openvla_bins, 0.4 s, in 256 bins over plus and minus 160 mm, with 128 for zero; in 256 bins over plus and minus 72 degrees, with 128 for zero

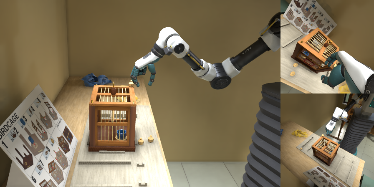R 15 -45 1160, -1 90 43, -100 2 -6, 37, tips 15 20 124, 23 73 125, 6 73 125, -10 40 66, -21 39 59. Base. Camera 621, 5 -94 -34

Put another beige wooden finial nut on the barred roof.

155 187 123 130 79 106 99 128 128 128 128 128 128 128 128 128 128 128 128 128 128 128 128 128 128
